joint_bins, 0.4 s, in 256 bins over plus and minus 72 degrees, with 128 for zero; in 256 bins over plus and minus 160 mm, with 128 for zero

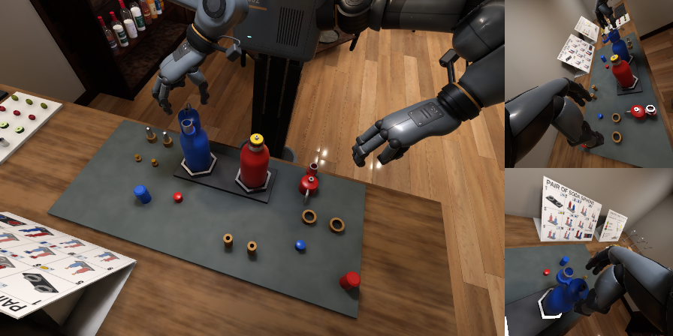R joints 101 61 -79 125 84 -110 134, 511 -118 287, 0 0 -100, 58 -81 0, 67, tips 16 5 124, 27 88 125, 6 88 125, -13 40 67. L joints 59 96 -40 104 125 -71 -33, 539 319 308, 0 0 -100, -51 86 0, 68, tips 16 -4 123, 27 -89 124, 6 -89 125, -13 -41 66. Torso joints 720. Base. Camera 910 147 704, -54 -13 -83, -28 96 4

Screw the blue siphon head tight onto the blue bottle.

117 156 134 147 107 174 56 178 128 128 128 128 128 128 128 128 128 128 128 128 128 128 128 128 128 128 128 182 128 128 128 128 128 128 128 128 128 128 128 128 128 128 128 128
